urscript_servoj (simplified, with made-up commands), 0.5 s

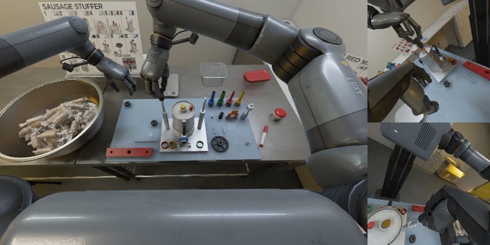R joints 87 31 -64 85 128 -90 -77, 463 80 309, -1 1 -100, -87 49 2, 13, tips 17 31 123, 25 60 125, 6 60 124, -14 42 56. L joints 70 78 -69 93 131 -73 -76, 545 258 233, -1 0 -100, 16 99 0, 50, tips 17 -13 124, 27 -80 125, 6 -80 124, -13 -40 66. Torso joints 773. Base. Head 0 58. Camera 119 -1 653, 52 0 -85, -1 -100 0
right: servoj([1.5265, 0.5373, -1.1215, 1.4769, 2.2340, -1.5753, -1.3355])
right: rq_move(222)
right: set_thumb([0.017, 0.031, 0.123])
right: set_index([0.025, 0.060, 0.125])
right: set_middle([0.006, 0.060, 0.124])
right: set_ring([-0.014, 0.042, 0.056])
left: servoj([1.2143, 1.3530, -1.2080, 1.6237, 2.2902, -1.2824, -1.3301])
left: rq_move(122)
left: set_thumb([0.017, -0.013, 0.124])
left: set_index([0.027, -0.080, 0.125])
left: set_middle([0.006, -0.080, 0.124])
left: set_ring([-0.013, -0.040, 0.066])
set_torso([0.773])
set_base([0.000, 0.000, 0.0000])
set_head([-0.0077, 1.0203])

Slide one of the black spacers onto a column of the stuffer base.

right: servoj([1.5132, 0.5327, -1.1288, 1.4796, 2.2207, -1.5651, -1.3417])
right: rq_move(255)
right: set_thumb([0.019, 0.045, 0.119])
right: set_index([0.024, 0.052, 0.122])
right: set_middle([0.006, 0.054, 0.122])
right: set_ring([-0.013, 0.042, 0.056])
left: rq_move(121)
left: set_middle([0.006, -0.081, 0.124])
set_base([0.000, 0.000, -0.0001])
